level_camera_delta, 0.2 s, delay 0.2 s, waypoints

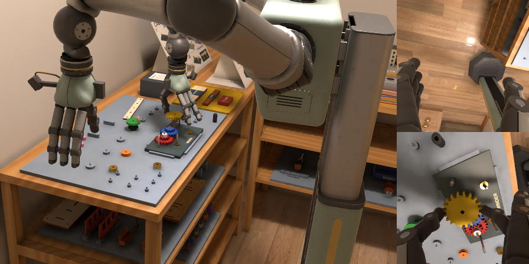R -36 712 1630, 1 100 -1, 79 -2 -61, 56, tips 0 -39 145, 23 86 142, 0 35 146, -23 78 145. L -209 480 931, 0 100 0, 21 0 98, 126, tips 0 76 145, 23 -74 147, 0 -74 147, -23 -74 147. Base. Camera 806, 3 43 90, 100 -6 0

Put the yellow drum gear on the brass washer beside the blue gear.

R500510500500499501486t500517497i500503497m500475494r500500500 L500500500500500500500 B500500500
